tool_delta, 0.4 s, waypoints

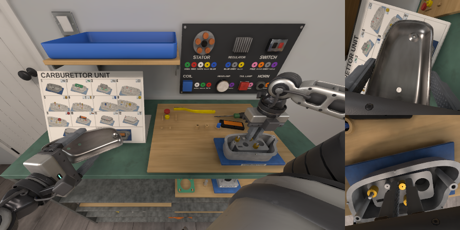R 300 363 307, 0 100 0, 100 0 1, 12. L -259 314 231, 18 20 96, 11 97 -23, 89. Base. Head -33 40. Camera 449, 0 64 77, 100 0 0

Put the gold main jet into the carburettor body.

R500500505500500500515 L500500500500500500490
